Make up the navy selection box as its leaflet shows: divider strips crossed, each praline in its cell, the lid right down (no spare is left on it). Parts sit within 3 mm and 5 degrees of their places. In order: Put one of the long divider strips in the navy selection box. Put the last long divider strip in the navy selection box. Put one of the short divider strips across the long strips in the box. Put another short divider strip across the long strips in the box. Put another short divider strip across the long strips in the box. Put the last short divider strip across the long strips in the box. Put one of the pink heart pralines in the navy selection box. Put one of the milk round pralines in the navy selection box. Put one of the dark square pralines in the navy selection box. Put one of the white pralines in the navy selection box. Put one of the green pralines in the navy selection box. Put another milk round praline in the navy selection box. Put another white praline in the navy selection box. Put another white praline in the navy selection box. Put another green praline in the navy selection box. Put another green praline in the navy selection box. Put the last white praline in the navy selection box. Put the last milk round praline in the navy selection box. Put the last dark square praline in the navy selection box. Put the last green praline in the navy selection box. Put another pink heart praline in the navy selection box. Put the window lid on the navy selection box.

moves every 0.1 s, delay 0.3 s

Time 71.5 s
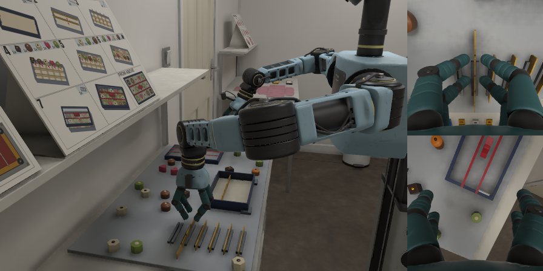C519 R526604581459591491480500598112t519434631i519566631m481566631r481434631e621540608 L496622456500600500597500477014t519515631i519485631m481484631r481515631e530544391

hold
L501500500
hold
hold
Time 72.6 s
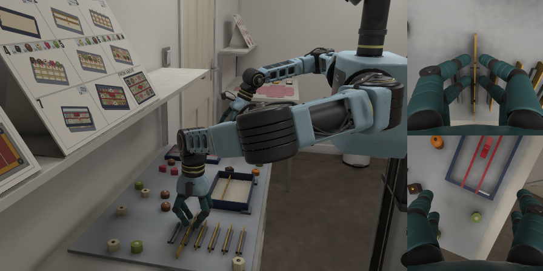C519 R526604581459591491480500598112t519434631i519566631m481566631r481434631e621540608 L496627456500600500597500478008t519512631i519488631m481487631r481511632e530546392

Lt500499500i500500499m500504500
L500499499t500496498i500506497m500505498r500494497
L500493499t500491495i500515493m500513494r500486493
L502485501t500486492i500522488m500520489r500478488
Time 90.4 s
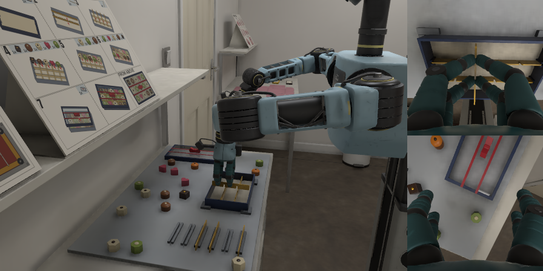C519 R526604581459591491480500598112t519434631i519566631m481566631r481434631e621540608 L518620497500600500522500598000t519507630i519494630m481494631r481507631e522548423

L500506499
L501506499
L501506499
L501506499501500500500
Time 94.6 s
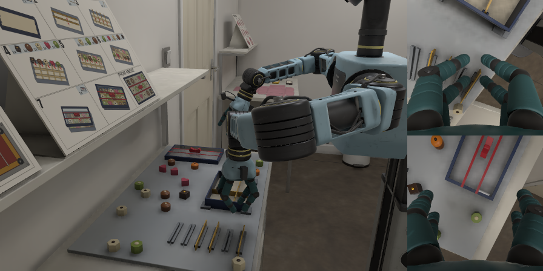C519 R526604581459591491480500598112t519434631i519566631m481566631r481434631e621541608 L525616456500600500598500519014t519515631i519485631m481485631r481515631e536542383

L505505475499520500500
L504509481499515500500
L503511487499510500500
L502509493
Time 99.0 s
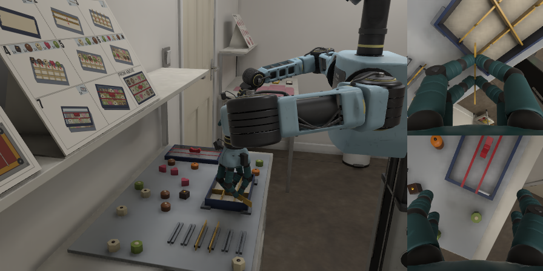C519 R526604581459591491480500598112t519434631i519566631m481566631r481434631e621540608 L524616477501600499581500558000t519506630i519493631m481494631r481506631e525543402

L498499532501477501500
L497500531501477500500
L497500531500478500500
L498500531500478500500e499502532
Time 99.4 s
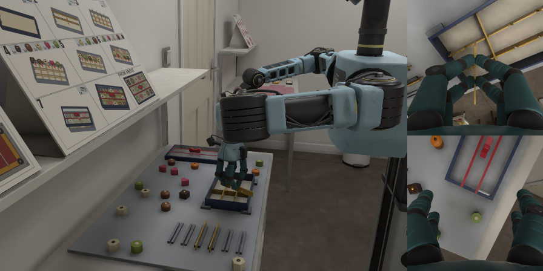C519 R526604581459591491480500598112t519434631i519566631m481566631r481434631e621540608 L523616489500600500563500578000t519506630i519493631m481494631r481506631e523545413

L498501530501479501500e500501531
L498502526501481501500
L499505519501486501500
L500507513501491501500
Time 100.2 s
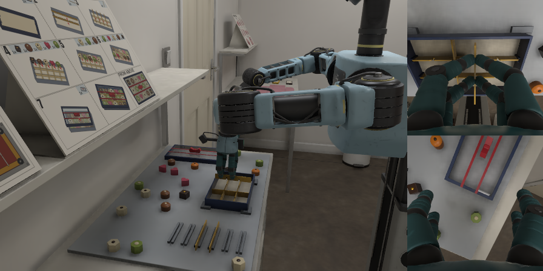C519 R526604581459591491480500598112t519434631i519566631m481566631r481434631e621540608 L521618507500600500524500597000t519506630i519493631m481494631r481506631e522547431

L501500499500500500500
hold
hold
hold
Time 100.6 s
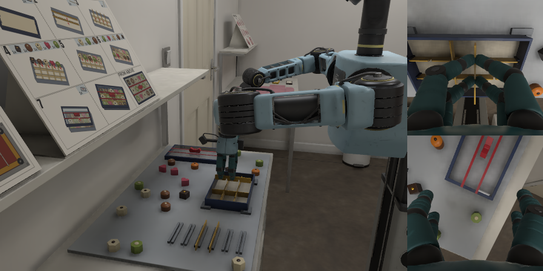C519 R526604581459591491480500598112t519434631i519566631m481566631r481434631e621540608 L521619507500600500523500597000t519506630i519493631m481494631r481506631e522548432

L500501498
L500504499
L501506499
L501506499
L501506499
L501506499t500489495m500520488r500479488
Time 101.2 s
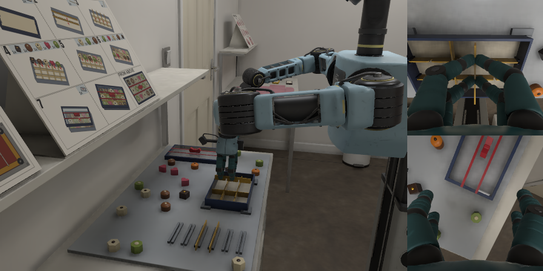C519 R526604581459591491480500598112t519434631i519566631m481566631r481434631e621540608 L521619507500600500523500597000t519506630i519493631m481494631r481506631e522548432

L501506499
L501506498
L501506498
L501506499
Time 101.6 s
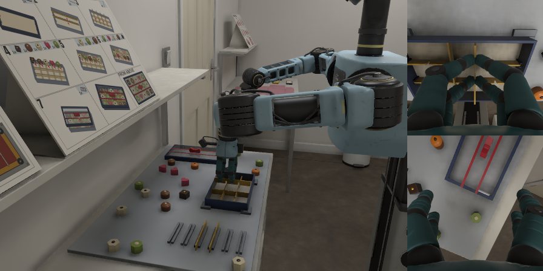C519 R526604581459591491480500598112t519434631i519566631m481566631r481434631e621540608 L521622507500600500523500597000t519506630i519493631m481494631r481506631e522549433

L501506499
L500506499
L500506499
L500505499
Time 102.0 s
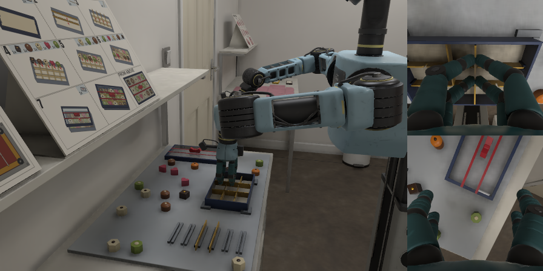C519 R526604581459591491480500598112t519434631i519566631m481566631r481434631e621540608 L521624507500600500523500597000t519507630i519494630m481494630r481506631e523550433

L501504499
hold
hold
hold
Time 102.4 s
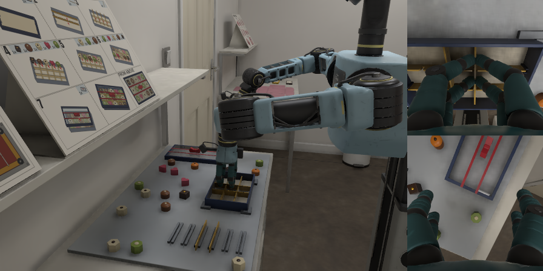C519 R526604581459591491480500598112t519434631i519566631m481566631r481434631e621540608 L521626507500600500523500597000t519507630i519494630m481494630r481506631e523551433

L501499498t500494498i500511495m500510495r500489495
Lt499500500i500499500m500500501r500499500
Lt500502500i500498500m500498500r500502500
L501499499t500504500i500496500m500496500r500504500
L501497499t500507500i500494500m500494500r500507500
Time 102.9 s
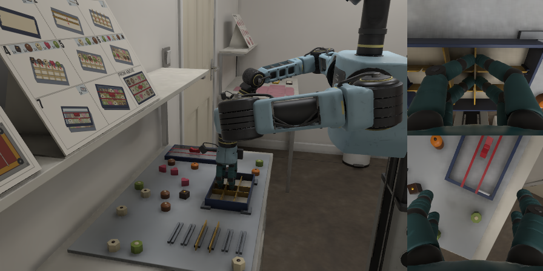C519 R526604581459591491480500598112t519434631i519566631m481566631r481434631e621540608 L521626507500600500523500597000t519507631i519493631m481493631r481507631e523551433

L500493499i500494500m500494500r500507500
L500484496500502500500t500504500r500505500
L499476492500505500500
L498475485500511500500
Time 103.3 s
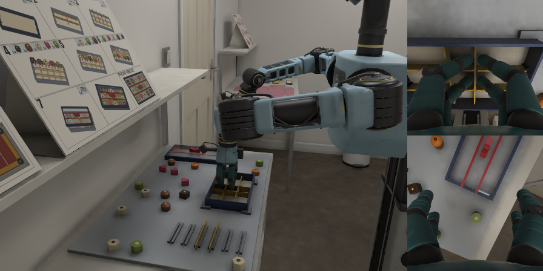C519 R526604581459591491480500598112t519434631i519566631m481566631r481434631e621540608 L521626507500600500523500597008t518512631i519488631m481488631r481512631e523551433

L497480477500516500500
L496487471500520500500
L496493468500522500500
L496497467500523500500
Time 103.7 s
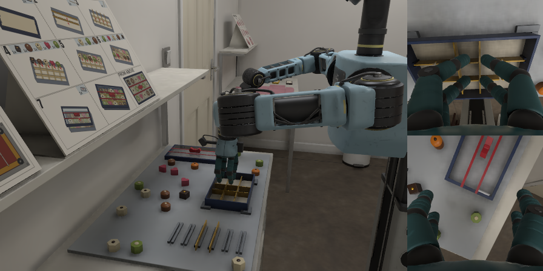C519 R526604581459591491480500598112t519434631i519566631m481566631r481434631e621540608 L520619504500600500531500595014t518515631i519485631m481485631r481515631e522548430

L496499467500523500500
L495500467499523499500
L495500467499523499500
L495500466499523500500
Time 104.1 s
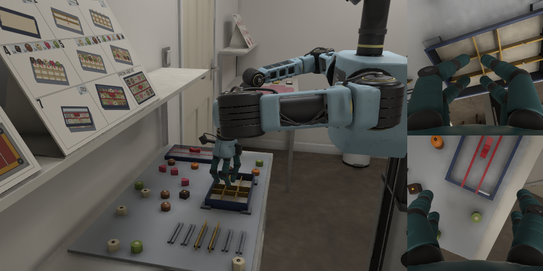C519 R526604581459591491480500598112t519434631i519566631m481566631r481434631e621540608 L519616494499600501554500584014t518515631i519485631m481485631r481515631e522545420

L496499466500523500500
L496499466500523500500
L496499467500524500500
L495500467499524500500
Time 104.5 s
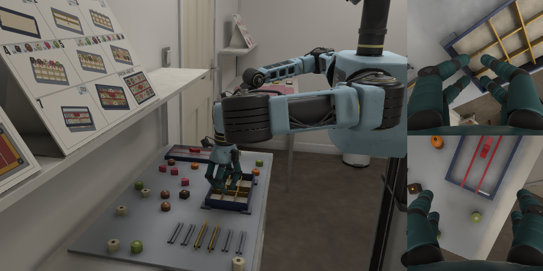C519 R526604581459591491480500598112t519434631i519566631m481566631r481434631e621540608 L517616483500600500575500566014t518515631i519485631m481485631r481515631e523544409

L495500467499523500500
L495500467499523500500
L496500467500523500500
L496500467500523500500
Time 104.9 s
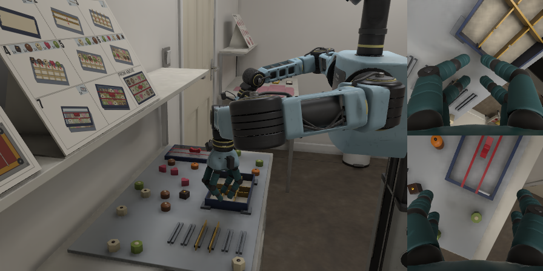C519 R526604581459591491480500598112t519434631i519566631m481566631r481434631e621540608 L515616471500600500591500542014t518515631i519485631m481485631r481515631e526543399

L496500467500523499500
L495500467499523500500
L495501468499523500500
L496503470499522500500
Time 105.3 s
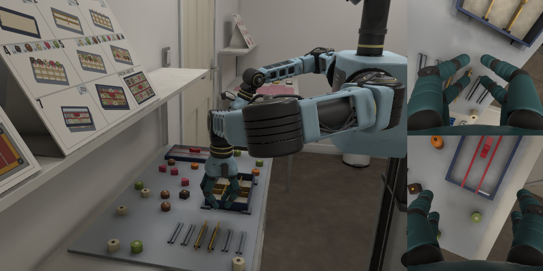C519 R526604581459591491480500598112t519434631i519566631m481566631r481434631e621540608 L513616460500600501599500516014t518515631i519485631m481485631r481515631e531542389

L497505472500520500500e513496484
L498509478500515500500e510498489
L498511486500510500500e505502495
L499509493e501503499
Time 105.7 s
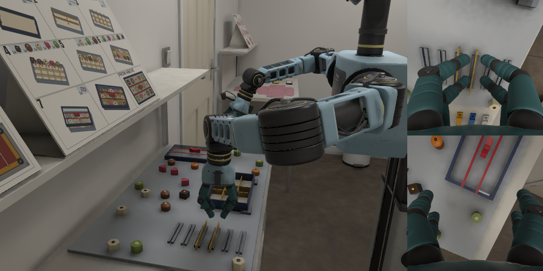C519 R526604581459591491480500598112t519434631i519566631m481566631r481434631e621540608 L511617450500600500599500489014t518515631i519485631m481485631r481515631e537542381

L500505497
hold
hold
hold
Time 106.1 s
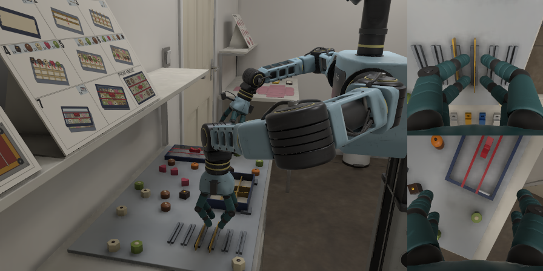C519 R526604581459591491480500598112t519434631i519566631m481566631r481434631e621540608 L511620445500600500597500477014t518515631i519485631m481485631r481515631e540542378

L501506500
L501513501
L501518501
L501517501
L501511500
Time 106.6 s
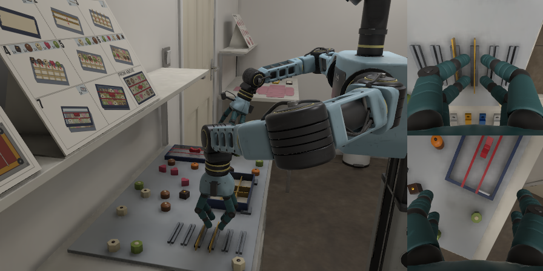C519 R526604581459591491480500598112t519434631i519566631m481566631r481434631e621540608 L511622445500600500597500477014t518515631i519485631m481485631r481515631e540542378

L501505499
L501501499
hold
hold
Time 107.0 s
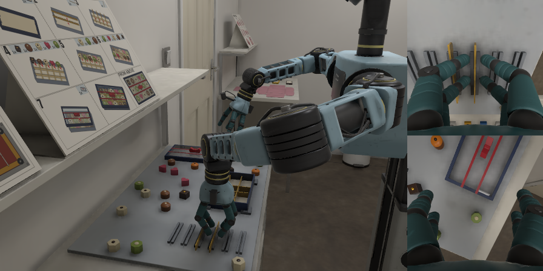C519 R526604581459591491480500598112t519434631i519566631m481566631r481434631e621540608 L511627445500600500597500477014t518515631i519485631m481485631r481515631e539544379

Lt500496500i500504500m500505500r500495500
L501501500
Lt500496500i500504500m500505500r500495500
Lt500495500i500505500m500505500r500495500
Lm500505500r500495500
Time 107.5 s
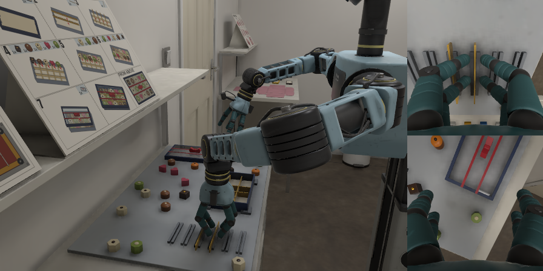C519 R526604581459591491480500598112t519434631i519566631m481566631r481434631e621540608 L511627445500600500597500477011t518513631i519486631m481487631r481513631e539544379

Lt500495500i500505500m500505500r500495500
L501500499t500496500i500505500m500505500r500495500
L501499499t500498499i500504498m500505498r500495498
L501494499t500493496i500513494m500514493r500487493
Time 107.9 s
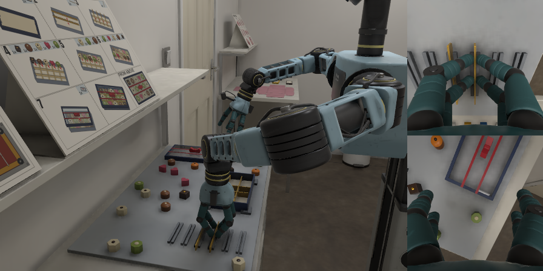C519 R526604581459591491480500598112t519434631i519566631m481566631r481434631e621540608 L511627445500600500597500477001t518508631i519491631m481492631r481508631e538544380

L500487500t500487492i500520488m500521487r500479487
L501478503500496500500t500486492i500521487m500523486r500478487
L502473508500491500500t500487493i500520488m500522487r500479488
L503476514500485500500
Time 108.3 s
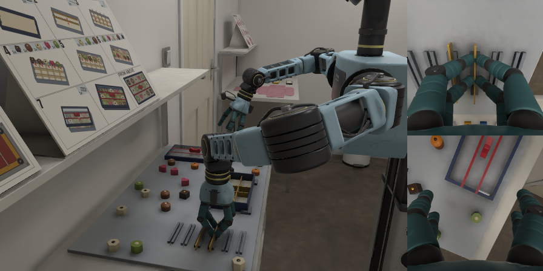C519 R526604581459591491480500598112t519434631i519566631m481566631r481434631e621540608 L511626445500600500597500477000t518507631i519493631m481493631r481507631e539544379

L503483518500481500500
L503491520500478500500t500488494
L503496521500477500500
L504498521500477500500
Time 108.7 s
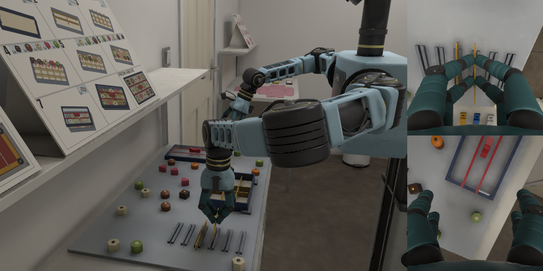C519 R526604581459591491480500598112t519434631i519566631m481566631r481434631e621540608 L511618448500600500599500489000t518506630i519493630m481493631r481506631e538542379

L504499520500478500500
L504500520500478500500
L503500520500478500500e489500517
L503499521500478500500e489500518
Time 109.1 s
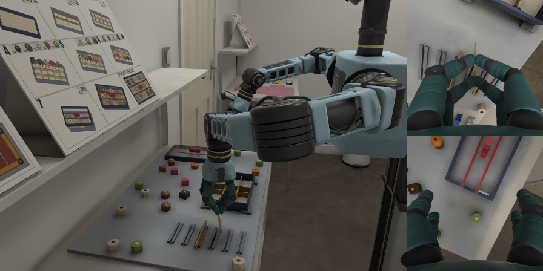C519 R526604581459591491480500598112t519434631i519566631m481566631r481434631e621540608 L512617456500600500599500516000t518506630i519493630m481495630r481505630e534542384

L503499521500477501500e490500517
L504499521500477501500e490500519
L504500520501477501500
L504500520501478500500
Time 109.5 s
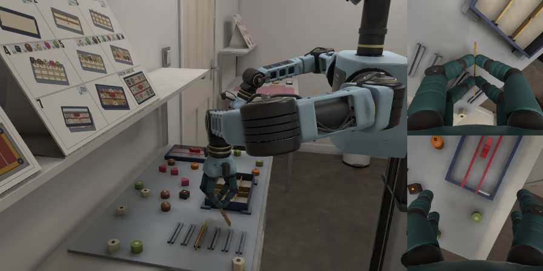C519 R526604581459591491480500598112t519434631i519566631m481566631r481434631e621540608 L513617463500600499591500541000t518506630i519493630m481495630r481505630e531542390

L503500520501478500500
L504499520500478500500
L504499520500478500500
L504499520500478500500
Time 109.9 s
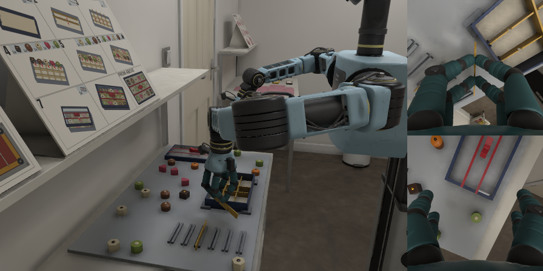C519 R526604581459591491480500598112t519434631i519566631m481566631r481434631e621540608 L514617470500600500577500564000t518506630i519493630m481495630r481505630e527543397

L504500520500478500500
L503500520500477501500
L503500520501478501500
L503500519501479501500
